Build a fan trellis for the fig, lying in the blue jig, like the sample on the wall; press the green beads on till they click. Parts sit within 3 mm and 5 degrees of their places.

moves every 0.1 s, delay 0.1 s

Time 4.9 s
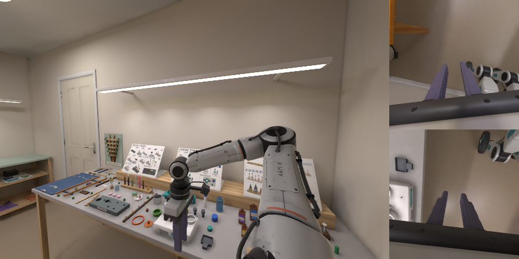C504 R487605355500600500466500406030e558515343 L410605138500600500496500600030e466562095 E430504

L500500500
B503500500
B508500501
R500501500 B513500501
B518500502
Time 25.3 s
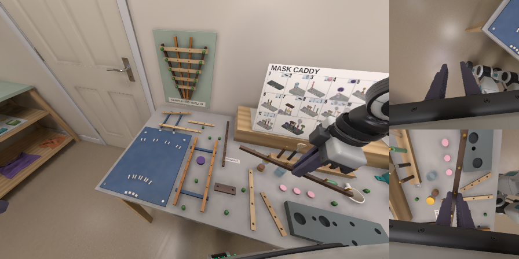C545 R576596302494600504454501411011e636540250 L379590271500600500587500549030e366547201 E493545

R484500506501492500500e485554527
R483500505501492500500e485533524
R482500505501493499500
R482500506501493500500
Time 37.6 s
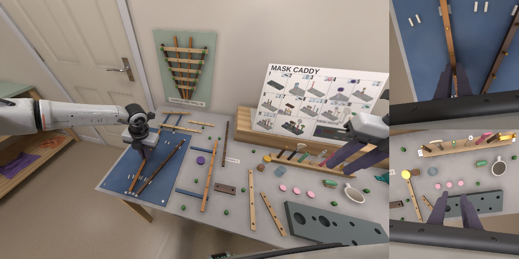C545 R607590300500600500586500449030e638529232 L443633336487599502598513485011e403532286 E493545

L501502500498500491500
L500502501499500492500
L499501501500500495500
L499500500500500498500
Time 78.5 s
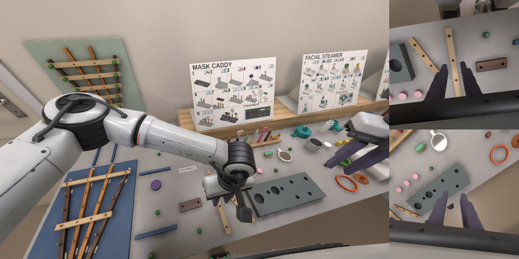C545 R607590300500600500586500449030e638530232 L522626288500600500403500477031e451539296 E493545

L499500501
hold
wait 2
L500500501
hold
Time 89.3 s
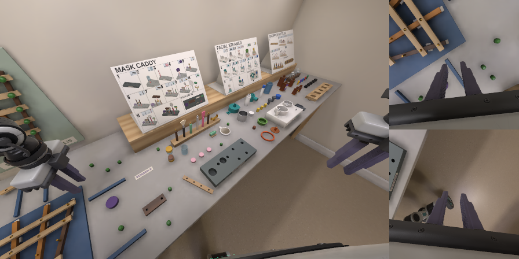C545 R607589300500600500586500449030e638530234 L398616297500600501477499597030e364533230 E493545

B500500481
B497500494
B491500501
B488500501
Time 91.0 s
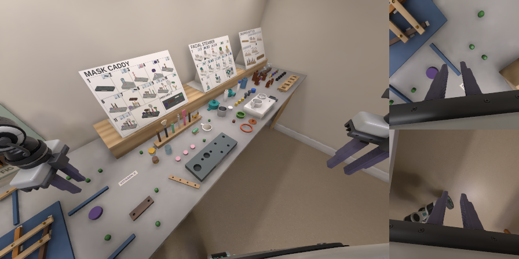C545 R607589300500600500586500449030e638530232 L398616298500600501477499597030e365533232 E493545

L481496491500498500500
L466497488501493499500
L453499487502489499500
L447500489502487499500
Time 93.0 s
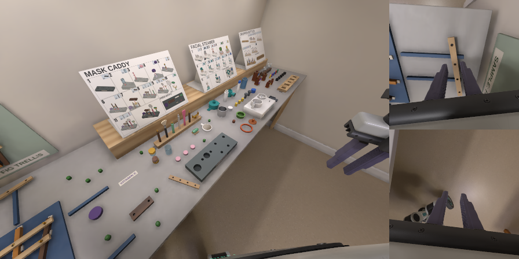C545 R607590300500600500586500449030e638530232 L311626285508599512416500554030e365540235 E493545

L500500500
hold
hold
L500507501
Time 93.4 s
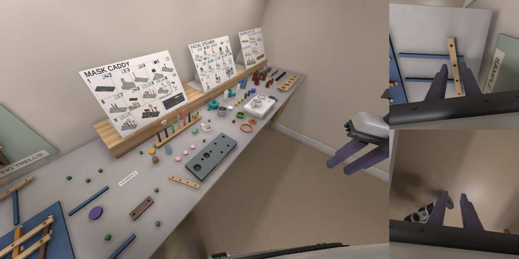C545 R607590300500600500586500449030e638530232 L311626285508599512416500554030e365540235 E493545

L500514502
L501517502
L501515502
L500509501
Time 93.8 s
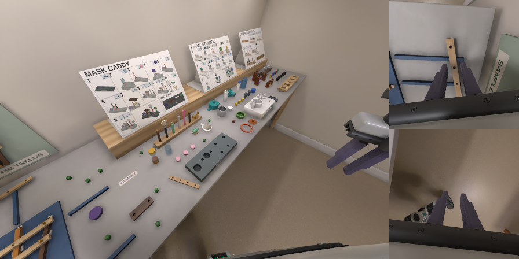C545 R607590300500600500586500449030e638530232 L311632285508599512416500554030e366544238 E493545

hold
hold
L500499500500500500470
hold
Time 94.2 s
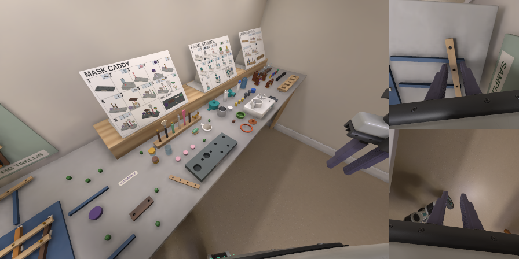C545 R607590300500600500586500449030e638530232 L311633286508599512416500554030e367545239 E493545

hold
hold
hold
hold
L499490498
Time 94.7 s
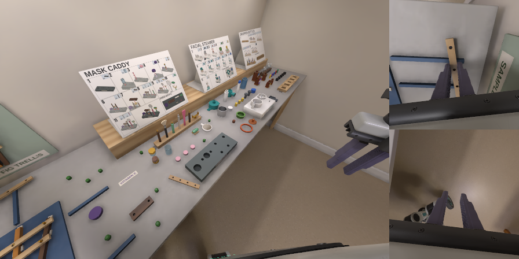C545 R607590300500600500586500449030e638530232 L311632286508599512416500554016e367545239 E493545

L499479496
L504468491
L511464485500501500500
L521471477500502499500
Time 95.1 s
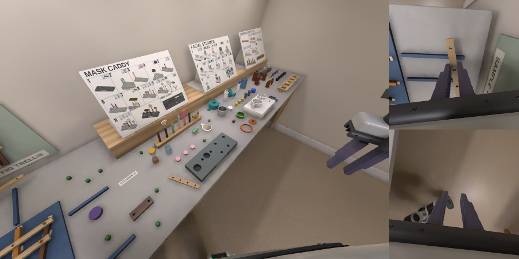C545 R607590300500600500586500449030e638530232 L313620282507599512416500554016e364537226 E493545

L529483471500503499500
L535492468500504499500
L538496466500504499500e510515444
L539499465499504499500e513516450
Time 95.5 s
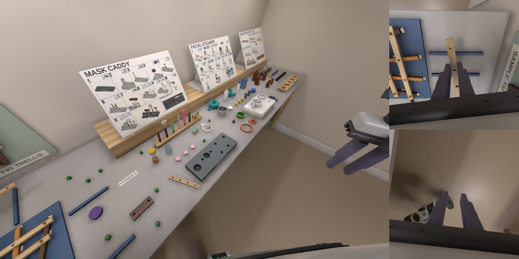C545 R607589300500600500586500449030e638530232 L329615267507599512419498559016e366540200 E493545

L540500465499504498500e516515455
L540500465499504498500e519511457
L540501464499504498500e522509458
L539501464499505498500e524506460
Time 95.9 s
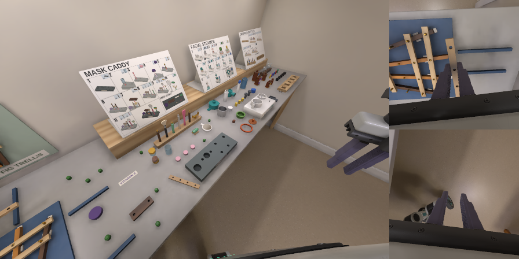C545 R607589300500600500586500449030e638530232 L346615251508599511422499563016e374546180 E493545

L539501464500505498500e526504463
L539502464499504498500e529505464
L540503465499504498500
L538507467499504499500
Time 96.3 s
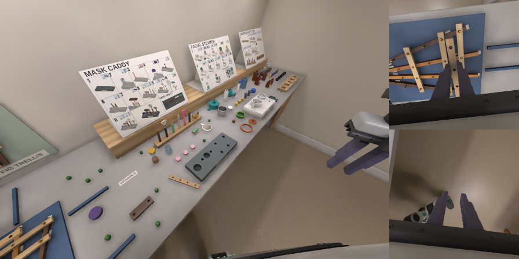C545 R607589300500600500586500449030e638530232 L360615238509599511426499567016e388549164 E493545

L535513470499503499500
L524517481
L511518493e505492495
L503513499e498489499
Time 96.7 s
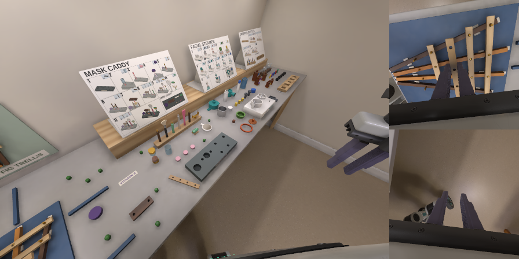C545 R607589300500600500586500449030e638530232 L371622230510599510428500569016e396547156 E493545

L501505500e499494499
hold
hold
L500503500501500500500
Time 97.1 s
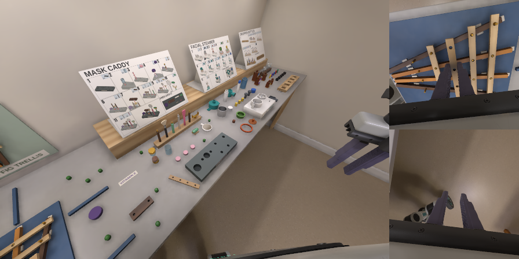C545 R607589300500600500586500449030e638530232 L371623230510599510428500569016e396545156 E493545

L500506500e500495499
L500507499e497489501
L500506500e496490502
L500506500e497491501
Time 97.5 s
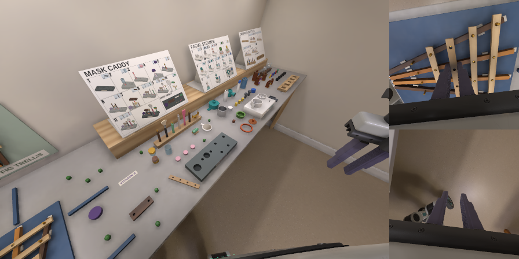C545 R607589300500600500586500449030e638530232 L371626230510599511428500569016e395542156 E493545

L500507500e497492501
L500507500e497492501
L500506500e496493503
L500505500
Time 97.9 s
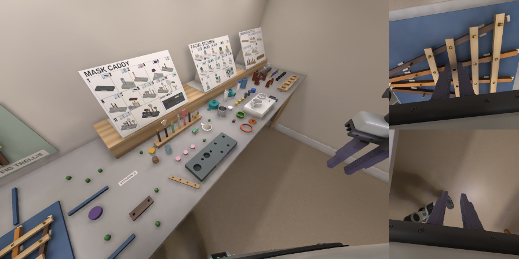C545 R607590300500600500586500449030e638531232 L371629230510599510428500569016e393539157 E493545

L500504500
L500502500
hold
hold
L500500500500501500515
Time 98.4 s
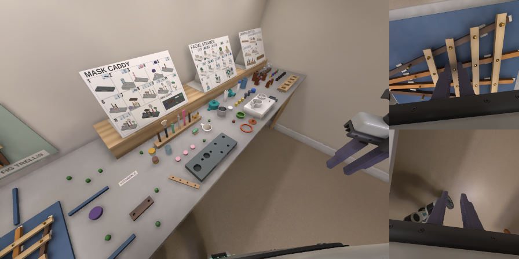C545 R607590300500600500586500449030e638530232 L371630230510599510428500569016e393539157 E493545

hold
hold
hold
hold
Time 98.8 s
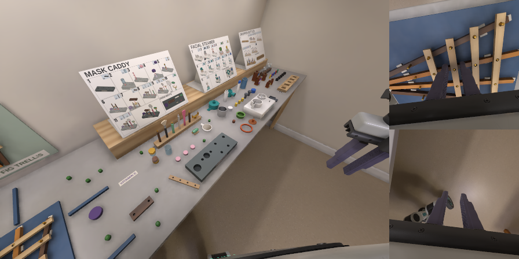C545 R607590300500600500586500449030e638530232 L371630230510599510428500570031e393539158 E493545

hold
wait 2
L499489499
L499477500
L506470513500501501500e497495502
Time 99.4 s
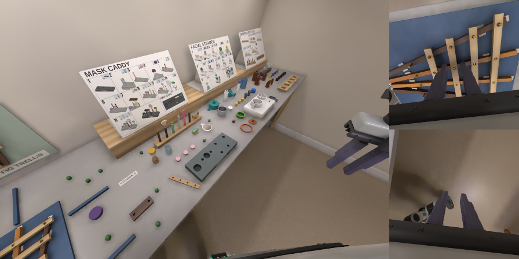C545 R607590300500600500586500449030e638530232 L371624230510599510428500569031e394537157 E493545

L515469530500504501500e485499512
L523478545500508501500e471501526
L529489555500512502500e460502540
L531496559500515502500e455502555
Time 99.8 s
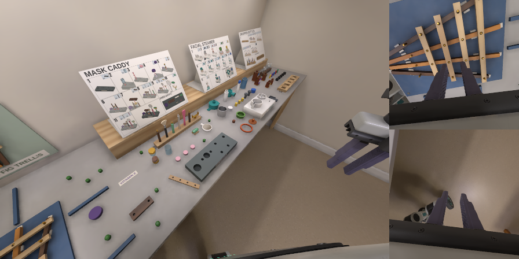C545 R607589300500600500586500449030e638530232 L382615251508599509439498579031e383537167 E493545

L532498559500515502500e458502563
L534499557500515502500e464501569
L537500555500516502500e472501573
L541500552501516502500
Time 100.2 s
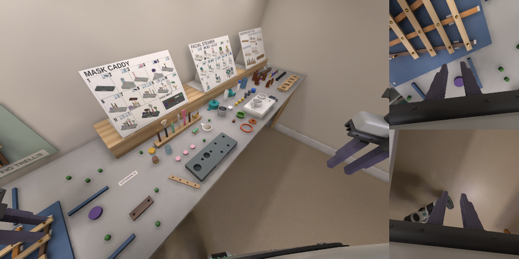C545 R607589300500600500586500449030e638530232 L395615273507600506457497590031e366537198 E493545

L546500548501515502500
L551500542500515502500
L556500536500516502500
L559500530500516501500e514498573
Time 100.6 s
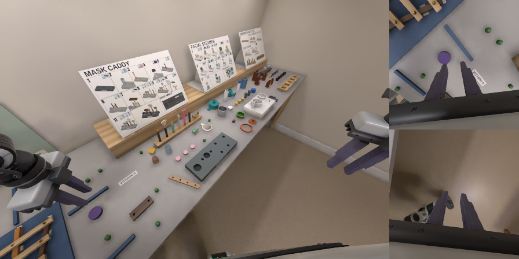C545 R607589300500600500586500449030e638530232 L417615291504600504479497598031e365537233 E493545

L562500524500516501500e522497570
L564500518500516501500e529497567
L565500514500516501500
L565500513500515501500
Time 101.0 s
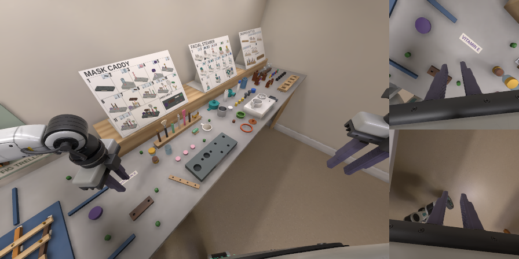C545 R607589300500600500586500449030e638530232 L448615301502600502506498600031e378537263 E493545

L566500512499515501500
L566502511499516501500
L565505511499515500500
L562510512500512500500e557505533
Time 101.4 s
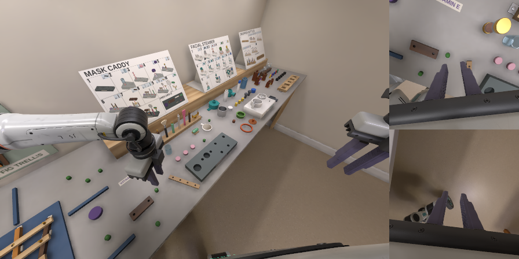C545 R607589300500600500586500449030e638530232 L473616305500600500526500597031e401539285 E493545

L555516510500508500500
L534521506501504499500
L513523503
L502515501
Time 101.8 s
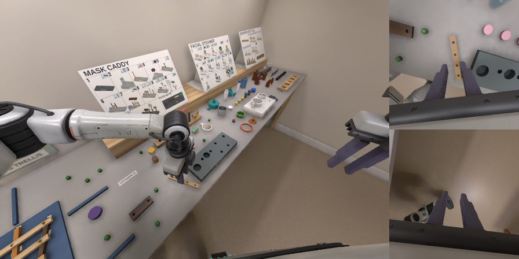C545 R607589300500600500586500449030e638531232 L489624308500600500533500594031e417543292 E493545

L500505500
L499500501500500500500
L499500501
hold
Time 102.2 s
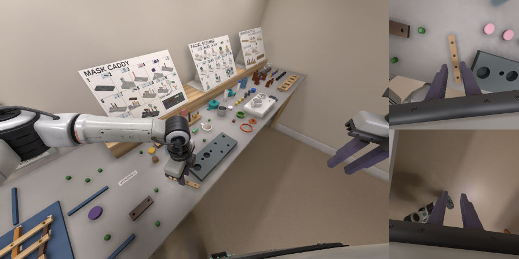C545 R607589300500600500586500449030e638531232 L489625308500600500533500594031e417543292 E493545

L500502500
L499509502
L497517504
L498522503
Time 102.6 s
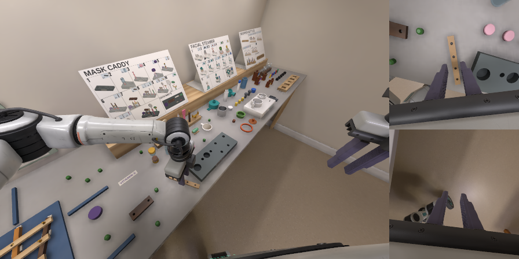C545 R607589300500600500586500449030e638531232 L489629309500600500533500594031e417545292 E493545

L500521502
L500513500
hold
hold
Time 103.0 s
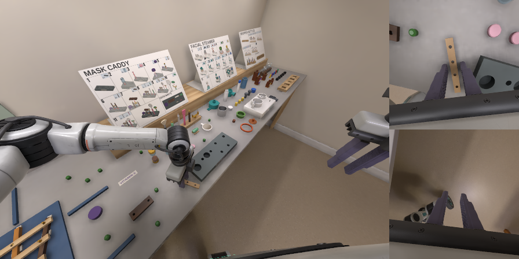C545 R607589300500600500586500449030e638531232 L489635310500600500533500594031e418549292 E493545

L500500500500500500470
hold
hold
hold
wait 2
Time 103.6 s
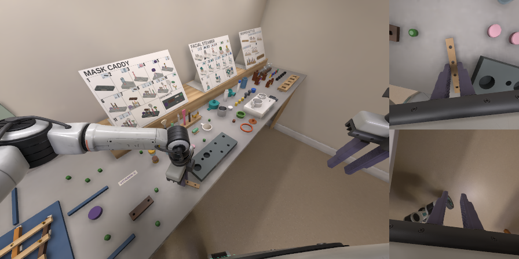C545 R607589300500600500586500449030e638531232 L489635310500600500533500594015e418549292 E493545

hold
hold
L500490500
L500480500
L500468500
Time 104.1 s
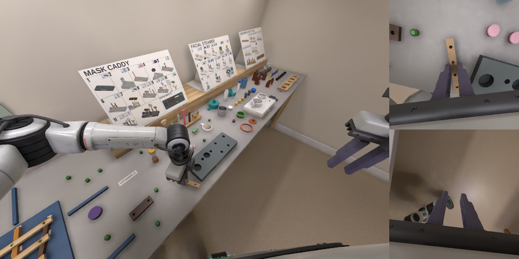C545 R607589300500600500586500449030e638530232 L489631310500600500533500594015e417546292 E493545

L500462499
L500466500
L500476500
L500488500
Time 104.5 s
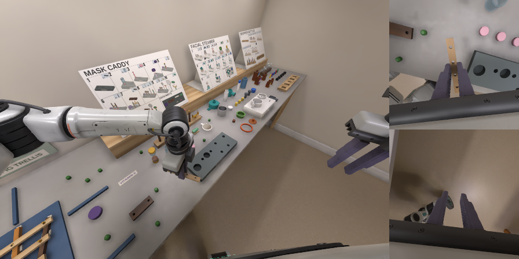C545 R607589300500600500586500449030e638531232 L489617309500600500533500594015e416539292 E493545

L500496500
hold
hold
B499500501
B492500510
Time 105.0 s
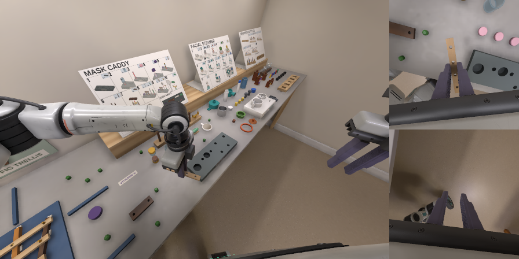C545 R607589300500600500586500449030e638531232 L489616309500600500533500594015e416539292 E493545

B479500525
R499499499 B465499542
L499499498501500500500 B454498556
B448497563
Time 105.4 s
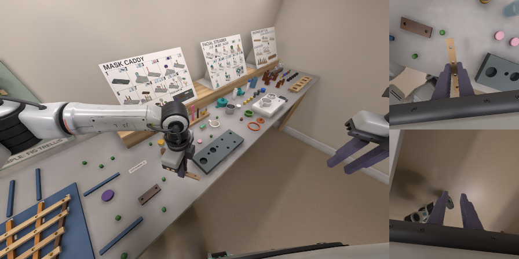C545 R607589300500600500586500449030e638531232 L489616309500600500533500594015e418539297 E493545

R500500500 B447497564
B451497559
B460497549
B472498535
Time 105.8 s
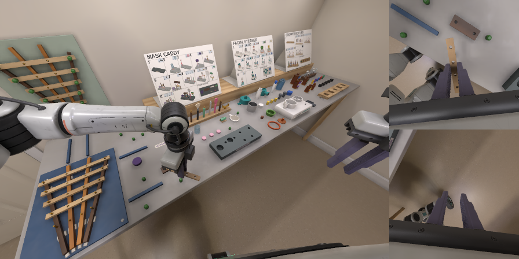C545 R607589301500600500586500449030e638531233 L489616310500600500533500594015e416539292 E493545

B487500518
R501501501
hold
hold
